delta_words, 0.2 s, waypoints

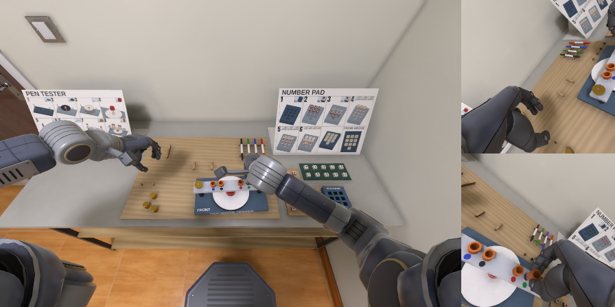R 65 530 310, 0 100 0, 2 0 100, 12, tips 15 31 124, 24 58 126, 6 59 125, -10 42 56, -22 42 51. L -261 465 330, 0 100 0, -38 0 -93, 38, tips 15 -20 125, 24 -74 125, 6 -73 125, -10 -40 66, -21 -39 59. Base. Head 0 52. Camera 675, 0 79 62, 100 0 0

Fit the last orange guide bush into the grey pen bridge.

R left 1 down 1 away 1 tipnear 1 close 12t502516495i498490497m500493497r500499501l500500500 L right 0 open 1t500500500m500500500r500500500l500500500 B500500500
